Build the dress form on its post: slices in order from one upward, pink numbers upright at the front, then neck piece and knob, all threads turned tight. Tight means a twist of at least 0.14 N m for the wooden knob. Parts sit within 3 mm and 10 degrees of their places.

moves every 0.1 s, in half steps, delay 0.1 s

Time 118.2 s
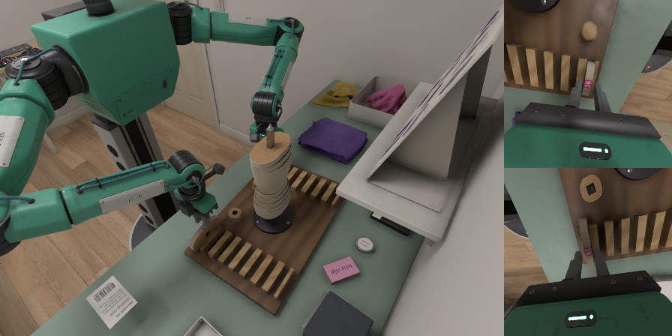C543 R456667375500600499581500442024e381591326 L506669446500600498418501558024e530594535

R499540503
R498536501
R498522501
hold
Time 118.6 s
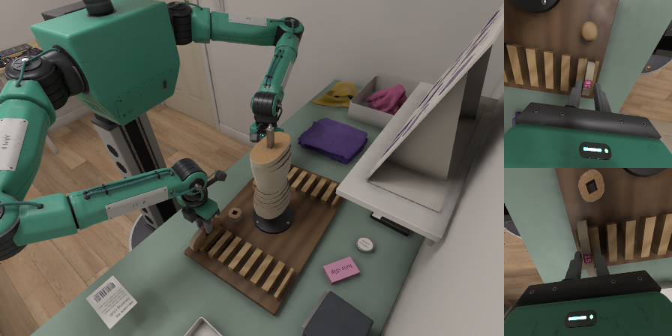C543 R456675375499600499581500442024e381595327 L506669446500600498418501558024e530594535

hold
R498498501500500500484
hold
hold
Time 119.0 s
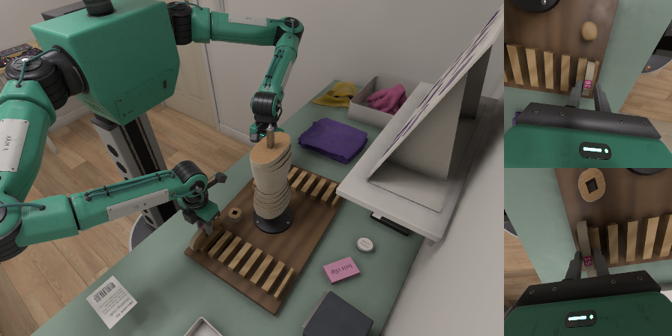C543 R456676375500600499581500442023e381595327 L505669446500600498418501558024e530594535

hold
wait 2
R498480501
R498458501
R500428500e499464494
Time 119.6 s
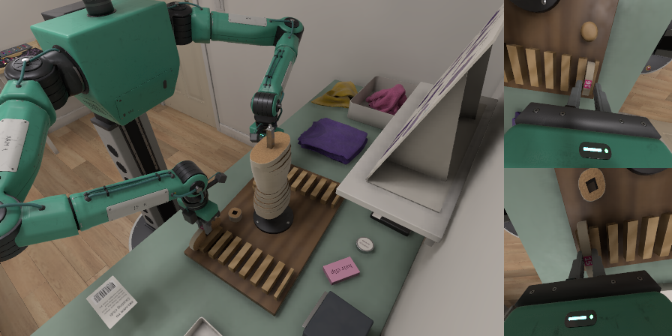C543 R456674375499600499581500442015e381595327 L506669446500600498418501558024e530594535

R499404503497500499500e498452492
R504388500495500494500e497448493
R510388498490500487500e495448494
R517404494484500479500
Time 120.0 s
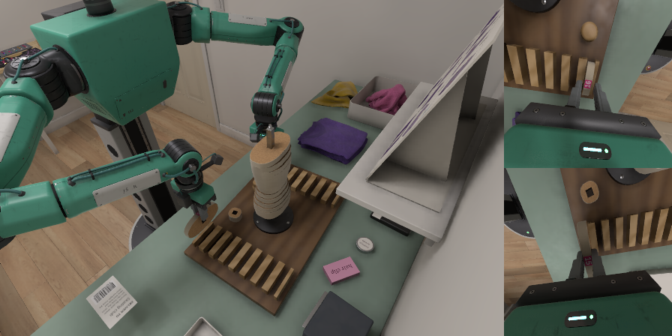C543 R457656375502600498581497442015e380585325 L506669446500600498418501558024e530594535

R522420494480500472500
R523434494479500468500 L498500501
R525436493476500467500
R525438493476500467500
